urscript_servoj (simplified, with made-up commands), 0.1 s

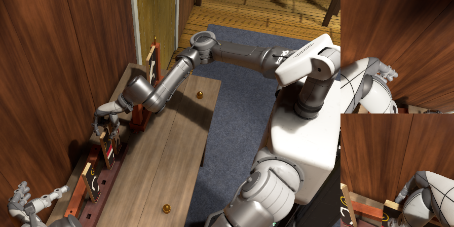R joints 68 32 -72 103 37 -60 94, 674 94 255, -2 42 -91, 99 13 4, 20, tips 14 25 134, 16 76 135, 7 47 80, -11 43 71. L joints 31 52 27 104 86 -94 71, 619 436 487, 12 -91 -40, -92 -25 29, 104, tips 9 10 133, 25 -112 135, 7 -113 135, -11 -113 131. Torso joints 799. Base. Camera 155 692 1305, 25 -58 -78, -92 -39 0
right: servoj([1.1927, 0.5599, -1.2591, 1.7976, 0.6400, -1.0397, 1.6385])
right: rq_move(206)
right: set_thumb([0.014, 0.025, 0.134])
right: set_index([0.016, 0.076, 0.135])
right: set_middle([0.007, 0.047, 0.080])
right: set_ring([-0.011, 0.043, 0.071])
left: servoj([0.5377, 0.9069, 0.4685, 1.8145, 1.4930, -1.6354, 1.2338])
left: rq_move(0)
left: set_thumb([0.009, 0.010, 0.133])
left: set_index([0.025, -0.112, 0.135])
left: set_middle([0.007, -0.113, 0.135])
left: set_ring([-0.011, -0.113, 0.131])
set_torso([0.799])
set_base([0.000, 0.000, 0.0000])

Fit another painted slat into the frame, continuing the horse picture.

right: servoj([1.1907, 0.5571, -1.2601, 1.7940, 0.6372, -1.0379, 1.6379])
right: rq_move(216)
right: set_thumb([0.014, 0.029, 0.134])
right: set_index([0.016, 0.072, 0.135])
set_base([0.000, 0.000, 0.0005])
